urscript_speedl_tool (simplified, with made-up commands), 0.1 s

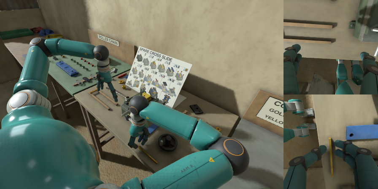R -4 580 388, 0 100 0, 70 0 72, 17, tips 0 -18 146, 12 16 146, -12 16 146. L -184 489 647, 0 100 0, 73 0 -69, 126, tips 0 75 145, 12 -73 147, -12 -74 147. Base. Camera 1453, 1 61 79, 100 -2 0

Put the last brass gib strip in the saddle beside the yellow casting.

right: speedl(in_tool([0.002, 0.003, 0.061, 0.00, 0.00, 0.00]), a=5)
right: rq_move(221)
right: set_thumb([0.000, 0.000, 0.000])
right: set_index([0.000, 0.000, 0.000])
right: set_middle([0.000, 0.000, 0.000])
left: speedl(in_tool([0.000, 0.000, 0.000, 0.00, 0.00, 0.00]), a=5)
left: rq_move(0)
left: set_thumb([0.000, 0.000, 0.000])
left: set_index([0.000, 0.000, 0.000])
left: set_middle([0.000, 0.000, 0.000])
set_base([0.000, 0.000, 0.00])
